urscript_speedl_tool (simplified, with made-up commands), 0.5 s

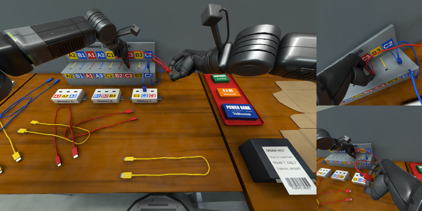R 35 232 331, -71 71 4, 5 0 100, 5, tips 19 32 107, 20 60 108, 6 45 62, -10 43 56, -22 42 51. L -154 307 535, 8 99 6, 7 5 -100, 0, tips 16 -38 124, 16 -56 125, 7 -45 63, -10 -43 56, -22 -42 51. Base. Head 0 36. Camera 423, 0 76 64, 100 0 0

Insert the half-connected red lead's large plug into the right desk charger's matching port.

right: speedl(in_tool([0.000, -0.001, -0.001, 0.00, 0.00, 0.00]), a=5)
right: rq_move(255)
right: set_thumb([0.000, 0.000, 0.000])
right: set_index([0.000, 0.000, 0.000])
right: set_middle([0.000, 0.000, 0.000])
right: set_ring([0.000, 0.000, 0.000])
right: set_little([0.000, 0.000, 0.000])
left: speedl(in_tool([-0.004, 0.003, 0.024, 0.00, -0.02, -0.05]), a=5)
left: rq_move(255)
left: set_thumb([0.000, 0.000, 0.000])
left: set_index([0.000, 0.000, 0.000])
left: set_middle([0.000, 0.000, 0.000])
left: set_ring([0.000, 0.000, 0.000])
left: set_little([0.000, 0.000, 0.000])
set_base([0.000, 0.000, 0.000])
set_head([0.00, 0.00])
